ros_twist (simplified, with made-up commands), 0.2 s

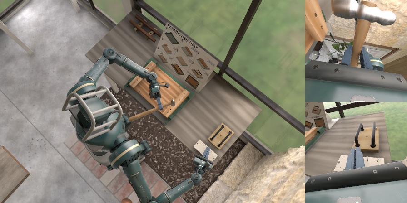R 456 -455 67, 83 44 -34, 46 -89 0, 2. L 380 -79 142, -36 -93 -3, -5 -1 100, 22. Base. Camera 164 -442 1744, 12 26 -96, 80 -60 -6

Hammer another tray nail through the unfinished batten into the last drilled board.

right_twist: {linear: {x: -0.026, y: 0.118, z: 0.095}, angular: {x: -0.01, y: 0.00, z: 0.38}}
right_gripper: {position: 0.000}
left_twist: {linear: {x: -0.018, y: 0.022, z: 0.185}, angular: {x: -0.45, y: -0.41, z: 0.01}}
left_gripper: {position: 0.001}
cmd_vel: {linear: {x: 0.000, y: 0.000}, angular: {z: 0.00}}
